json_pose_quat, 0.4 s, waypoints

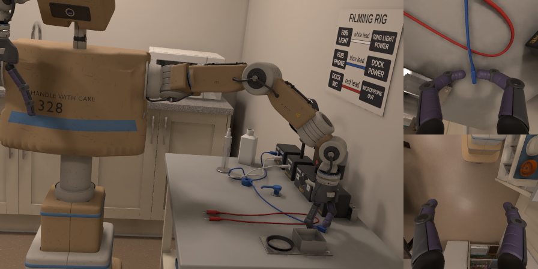R 391 -120 297, 0 0 -100, 0 100 0, 126, tips 0 -74 146, 0 74 147. L 330 696 -1, -1 2 -100, -55 83 2, 17, tips 0 17 130, 0 -17 131. Base. Camera 1356 180 533, -95 15 -26, 13 99 11
{"right": {"position": [0.391, -0.120, 0.297], "rotation": [0.001, 0.000, -1.000, 0.001], "gripper": 0.126, "thumb": [0.000, -0.074, 0.146], "index": [0.000, 0.074, 0.147]}, "left": {"position": [0.330, 0.696, -0.001], "rotation": [0.003, 0.289, -0.957, -0.009], "gripper": 0.017, "thumb": [0.000, 0.017, 0.130], "index": [0.000, -0.017, 0.131]}, "base": [0.000, 0.000, 0.000]}

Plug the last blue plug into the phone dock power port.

{"right": {"position": [0.392, -0.120, 0.297]}, "left": {"position": [0.329, 0.697, 0.006], "rotation": [0.011, 0.329, -0.944, -0.035]}}
